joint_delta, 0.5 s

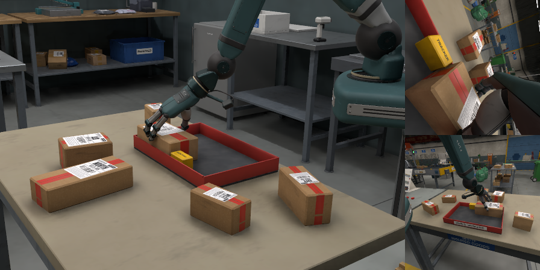R joints -23 38 119 -24 -39, 576 204 927, 38 -25 -89, 61 79 3, 86, tips 15 -5 124, 22 97 125, 4 97 126. Torso joints 702. Base. Camera 87 1406 1358, 29 -90 -32, -95 -31 1

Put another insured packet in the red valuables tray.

R500451479558593510t500492499i500509499m500510500 B500500500
